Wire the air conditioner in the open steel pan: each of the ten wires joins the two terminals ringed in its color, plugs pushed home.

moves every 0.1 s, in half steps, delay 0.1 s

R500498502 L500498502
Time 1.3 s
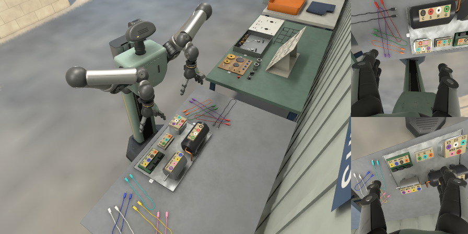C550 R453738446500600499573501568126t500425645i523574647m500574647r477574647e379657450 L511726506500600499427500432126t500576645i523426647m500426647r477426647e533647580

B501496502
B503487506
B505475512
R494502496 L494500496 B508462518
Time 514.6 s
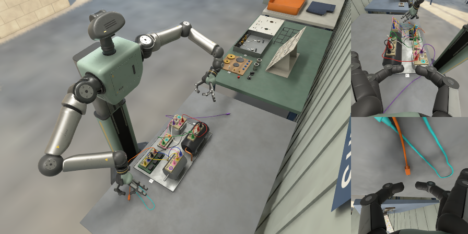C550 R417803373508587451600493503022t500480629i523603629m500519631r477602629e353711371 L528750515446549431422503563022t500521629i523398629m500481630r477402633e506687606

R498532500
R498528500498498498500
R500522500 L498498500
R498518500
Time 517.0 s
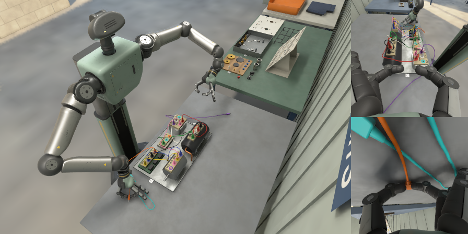C550 R418813373509586450600492504008t500485628i523600632m500510630r477593637e351712372 L528750515446549431422503563022t500521629i523398629m500481630r477402633e506687606

R496474500t500510495m500484491
R498446502502502496500t500513493i500494505m500480487r500499501e500480492
R502420508507504488500t500509496i500493504m500484491r500497502e483456489
R509402520515508477500t500505498i500493504m500490495
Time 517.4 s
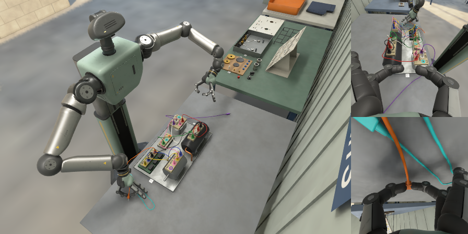C550 R418805373511587452599489503007t500486628i523593637m500510630r477592638e349707371 L529750515446549431422503563022t500521629i523398629m500481630r477402633e506687606

R518396533526512466500t500506497i500494504m500488493
R526404543536512462500t500508496i500493504m500486491
R533416550546510461500t500509495m500484490r500501499
R537432558552508465500t500511494i500497502m500482488
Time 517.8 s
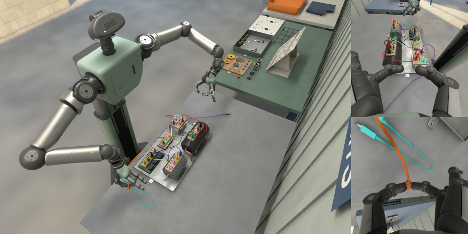C550 R423784381529591470594467490007t500486628i523584643m500510631r477587641e336688372 L528750515446549431422503563022t500521629i523398629m500481630r477402633e506687606

R542444562556508469500t500512493i500498501m500480486
R546450567558508471500
R546452571559506473500i500499500
R549454577559504475500i500499500
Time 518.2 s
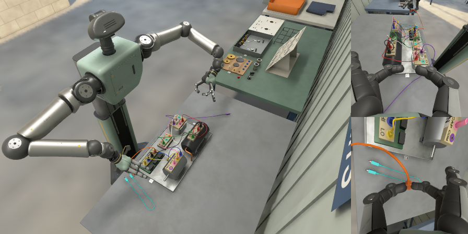C550 R432773396547588504584457467006t500486628i523581644m500510631r477584643e330679375 L528750515446549431422503563022t500521629i523398629m500481630r477402633e506687606

R553454585561504476500
R557460593559504479500i500498501
R566466602557504481500
R568476608551504485500
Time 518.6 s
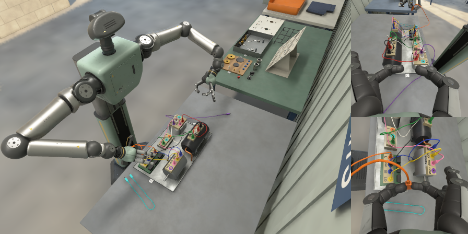C550 R444764416560570537576463447006t500486628i523580644m500510631r477584643e334684373 L528750515446549431422503563022t500521629i523398629m500481630r477402633e506687606

R569488614543502487500t500511494i500498501m500481488
R569496614533504488500t500512493m500480486e569596486
R567500612524506491500t500510494m500482488e576600494
R567504612522508493500t500512493i500499500m500480486e582608505
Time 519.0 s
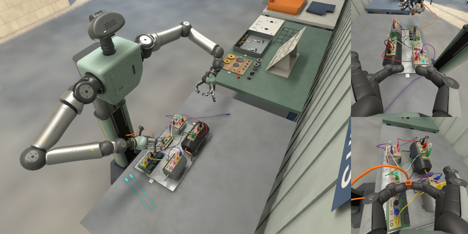C550 R457761438566553553572474436006t500486628i523578645m500510631r477584643e344699371 L529750515446549431422503563022t500521629i523398629m500481630r477402633e506687606

R564510608520512499500m500479485e583610519
R558522599518514503500e580606531
R547536581515514509500
R533558560511514513500
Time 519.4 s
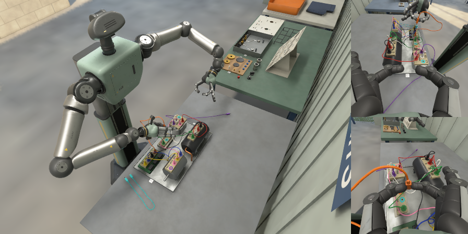C550 R472763462571544555567483427006t500486628i523577645m500510631r477584643e361722374 L529750515446549431422503563022t500521629i523398629m500481630r477402633e506687606

R524576543509514518500
R514590529505512518500
R505584514501508512500
R498572504500504506500e505524522
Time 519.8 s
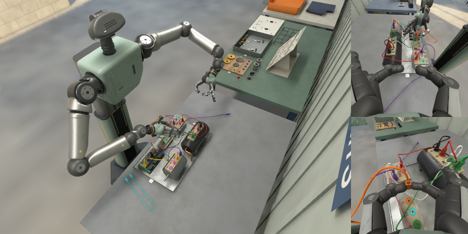C550 R478779472571549551561496421006t500486628i523577645m500510631r477584643e370737383 L529750515446549431422503563022t500521629i523398629m500481630r477402633e506687606

R496556500t500511493m500481487e503514514
R498532500t500507496i500499500m500487492r500504498e502508508
R498512500t500505497m500490494
Rt500506497m500489494
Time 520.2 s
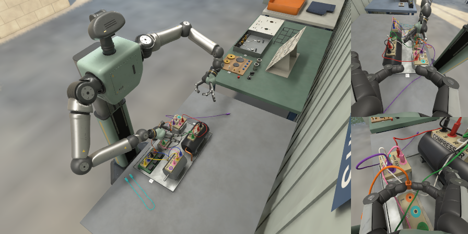C550 R478791473570550550559498419006t500486628i523577645m500510631r477585643e371741387 L529750515446549431422503563022t500521629i523398629m500481630r477402633e506687606

Ri500501500
hold
hold
hold
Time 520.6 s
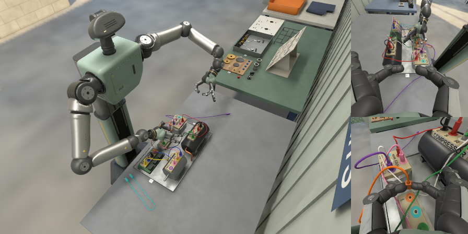C550 R478792473570551550559498419007t500486628i523577645m500510631r477588641e371741387 L529750515446549431422503563022t500521629i523398629m500481630r477402633e506687606

R496498498
hold
R498498498
hold
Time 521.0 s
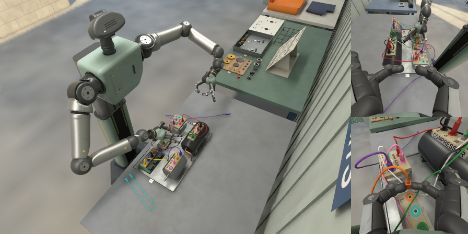C550 R478792473570551550559498419007t500486628i523577645m500510631r477588641e370741387 L529750515446549431422503563022t500521629i523398629m500481630r477402633e506687606

hold
R492500496t500508497i500501499m500487493
R488504493t500510495m500483489
R485506491t500511494m500482488
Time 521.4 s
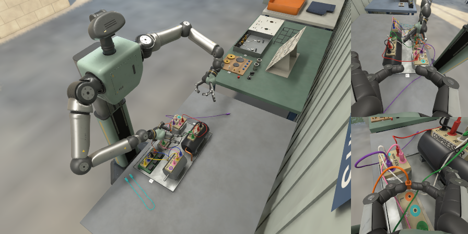C550 R478792472570551550559498419007t500486628i523577645m500510631r477588641e370741387 L529750515446549431422503563022t500521629i523398629m500481630r477402633e506687606

R485506491
R490508495500500500500
R492514496
R496514498
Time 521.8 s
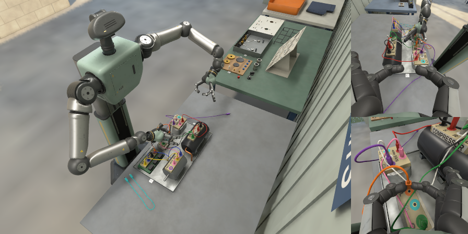C550 R476794471570551550559498419006t500486628i523578644m500510631r477588641e368740386 L528750515446549431422503563022t500521629i523398629m500481630r477402633e506687606

R498510500
R498508500
R496510500
R496512500
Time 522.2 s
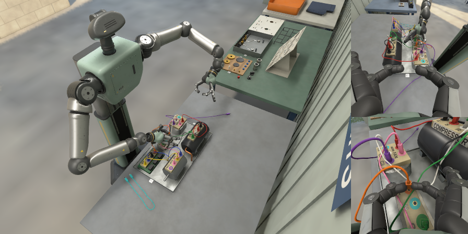C550 R475797471570551550559498419006t500486628i523578644m500510631r477588641e368741387 L529750515446549431422503563022t500521629i523398629m500481630r477402633e506687606

R498514500
R498512498t500513492m500478485
R498508498t500515491i500500501m500475482
R498508498498502502500t500517489m500473479
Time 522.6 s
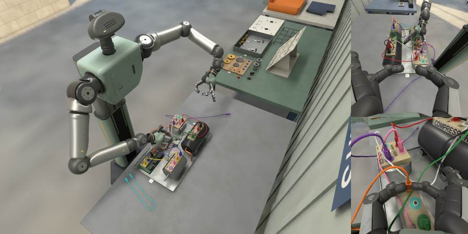C550 R475798471570550550559498420006t500486628i523579645m500510631r477588641e367741388 L528750515446549431422503563022t500521629i523398629m500481630r477402633e506687606

Rt500519487m500470475
Rt500521485i500499500m500468471
Rt500522484m500467470
R498510498
R498514498
R498518498
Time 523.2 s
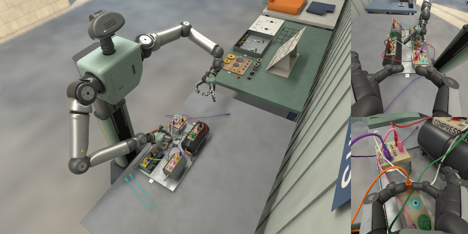C550 R475798471570551550559498419006t500486628i523578645m500510631r477588641e368742388 L528750515446549431422503563022t500521629i523398629m500481630r477402633e506687606

R498520496
R498516498
hold
hold
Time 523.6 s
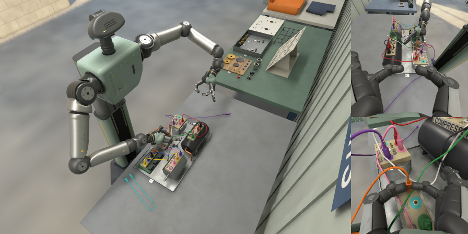C550 R475799471571551550559498419006t500487628i523578645m500510631r477588641e367742388 L528750515446549431422503563022t500521629i523398629m500481630r477402633e506687606

R498508496
R498502496t500517489m500472479
R498500498t500506497m500489494
Rt500499500m500499500
Rm500501500
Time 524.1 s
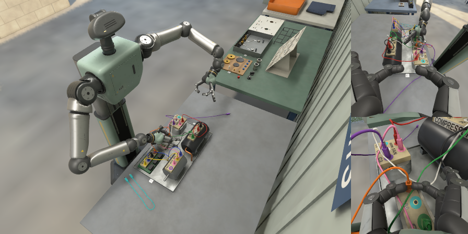C550 R475799471570551549559498419006t500486628i523578645m500510631r477588641e367742388 L529750515446549431422503563022t500521629i523398629m500481630r477402633e506687606

Rt500499500
Rt500499500m500501500
Rt500497500m500503500
Rt500494500i500508496m500507499r500505497
Rt500494500i500516491r500508494
Rt500496500i500517490m500504499r500510492
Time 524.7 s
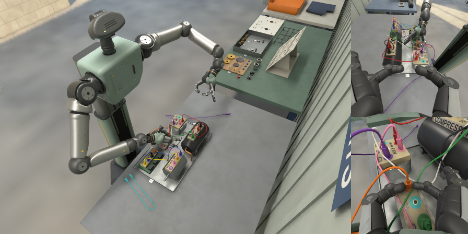C550 R475800471570552549559498419014t500482628i523579644m500514631r477589640e367742388 L529750515446549431422503563022t500521629i523398629m500481630r477402633e506687606

R498496500t500500501i500516490m500501500r500507495 L500500500500500498500
R496478498t500500501i500510493m500501500r500507495 L516514503503502490500
R492460494i500507494r500504496e497480480 L536530504509502477500
R477452485r500504496 L554542505514504465500
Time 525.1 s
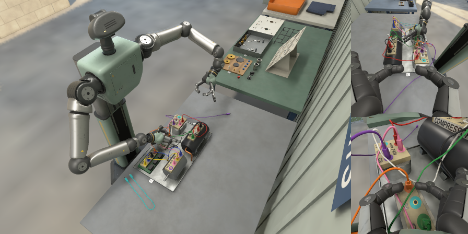C550 R475798471570551549559497419021t500479629i523599633m500518630r477597635e367742388 L530752516447551432423505563022t500521629i523398629m500481630r477402633e507687605

R462450474 L565548508517506453500e517494481
R450444467i500504496r500508493 L567552508523510447500
R442440461i500504496 L561548509525510444500
R437434458i500504496 L557546509527512444500
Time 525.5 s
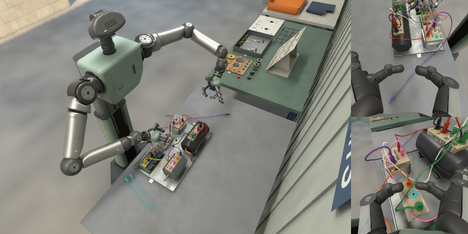C550 R469787465570552549558497419022t500479629i523598633m500519631r477597634e361732382 L545763517464573442430520568022t500521629i523398629m500481630r477402633e510687601

R439426451 L557542509527514444500
R453432441500498498500 L556542507529514446500
R466448432r500502498 L556542507531514448500
R473456409i500504496 L556544507533516448500
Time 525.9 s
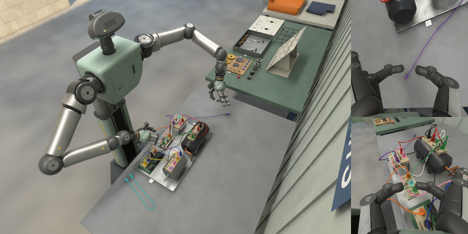C550 R456772455570552549559497419022t500479629i523598633m500519631r477602630e347714374 L558773520493592461447530579022t500521629i523398629m500481630r477402633e512687598

R472462391 L556546507533516450500e520508469
R469464378 L556550507535516452500
R467464376 L556554507535514454500
R469462372i500504496 L552564507536514458500
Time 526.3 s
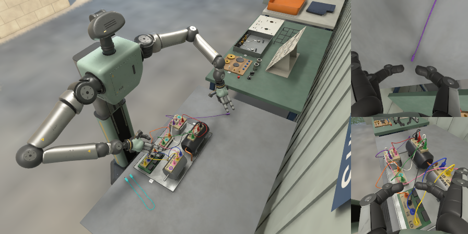C550 R450763429570551549559497419022t500479629i523598634m500519631r477601631e334687373 L574785522528595487469522593022t500521629i523398629m500481630r477402633e518691589

R469466374 L544568505530512464500
R469466376500498500500 L530560504521508475500
R469466380 L518548503513504485500
R472470393 L506526502
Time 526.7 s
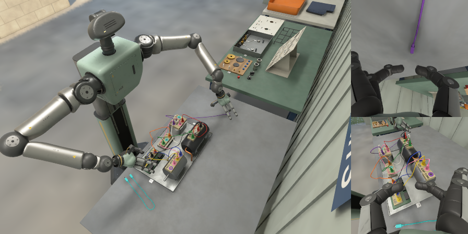C550 R444756404570552550559498419022t500479629i523597634m500519631r477601631e329676376 L583797523547588502479509597022t500521629i523398629m500481630r477402633e520696582

R477476413i500504496 L498508502
R482480431
R487484451
R493490474
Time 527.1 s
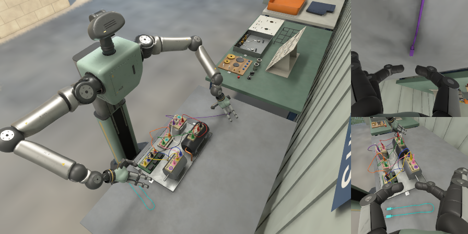C550 R439750383570551550559498419022t500479629i523597634m500519631r477601631e327672378 L584800523549587504479507598022t500521629i523398629m500481630r477402633e521698580

hold
Ri500504497 L498500502500500498500
hold
hold
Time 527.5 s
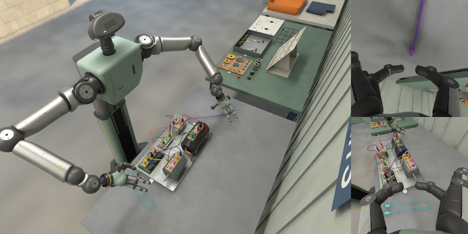C550 R439750380570551550559498419022t500479629i523598634m500519631r477601631e327672378 L584800523550586504479507598022t500521629i523398629m500481630r477402633e521698580

Ri500504496
hold
R500500504i500504497
Ri500502498
R500500504i500504496
